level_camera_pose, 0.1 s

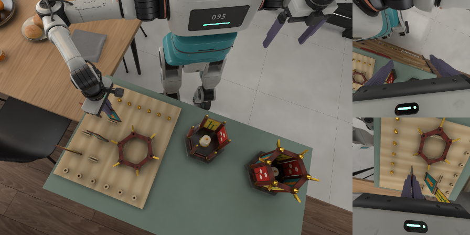R -230 779 296, 0 100 0, -29 0 -96, 4. L 422 589 505, 0 100 0, 99 0 16, 128. Base. Camera 1772, 5 94 33, 100 -5 0
R442695324500600500471500404004 L605647376500600500599500516128 B500500500

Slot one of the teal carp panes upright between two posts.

R453689320501600500479500402000 L606647376
